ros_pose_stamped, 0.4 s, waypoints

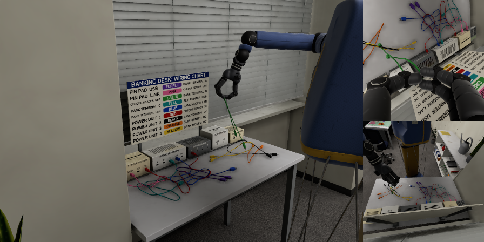R 651 -480 363, 36 21 -91, 72 56 41, 0, tips 0 -14 158, 15 2 159, -15 1 159. Camera 118 1081 721, 44 -85 -29, -89 -45 -2
pose: {position: {x: 0.6509, y: -0.4799, z: 0.3631}, orientation: {x: 0.437, y: 0.875, z: 0.176, w: 0.116}}
gripper: {position: 0.0000}
thumb: {thumb_x: 0.0000, thumb_y: -0.0141, thumb_z: 0.1577}
index: {index_x: 0.0152, index_y: 0.0018, index_z: 0.1595}
middle: {middle_x: -0.0152, middle_y: 0.0015, middle_z: 0.1593}

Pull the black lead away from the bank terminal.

pose: {position: {x: 0.6540, y: -0.4822, z: 0.3634}, orientation: {x: 0.437, y: 0.874, z: 0.174, w: 0.119}}
thumb: {thumb_x: 0.0000, thumb_y: -0.0112, thumb_z: 0.1563}
index: {index_x: 0.0152, index_y: -0.0003, index_z: 0.1577}
middle: {middle_x: -0.0152, middle_y: -0.0011, middle_z: 0.1578}
